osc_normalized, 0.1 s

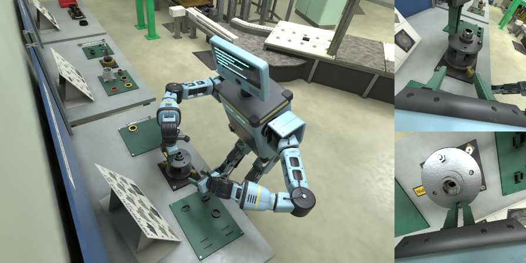R 550 4 135, 0 0 -100, 12 99 0, 12. L 482 155 122, 12 -85 -51, -99 -14 0, 64. Base. Camera 900 770 1134, -40 -60 -69, -86 51 5

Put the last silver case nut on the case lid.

[0.000, 0.000, 0.000, 0.000, -0.001, -0.317, 1.00, 0.000, 0.000, 0.000, 0.000, 0.000, 0.000, -0.17, 0.000, 0.000, 0.000]
